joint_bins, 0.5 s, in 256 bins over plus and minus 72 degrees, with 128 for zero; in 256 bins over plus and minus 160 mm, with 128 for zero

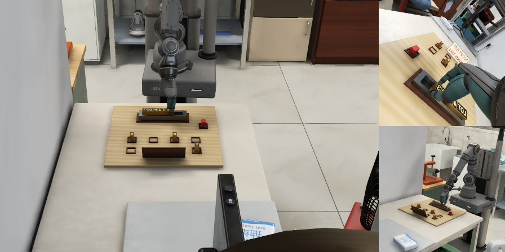R joints 63 -3 65 143 75 3 -74, 412 30 49, 0 0 -100, 100 5 0, 10, tips 14 23 104, 14 52 106, 5 38 53. Torso joints 422. Camera 1970 111 1000, -84 -1 -55, -3 100 3

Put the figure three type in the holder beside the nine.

129 119 127 126 98 138 161 88 127 118 128 127 142 127 128 128 132 128
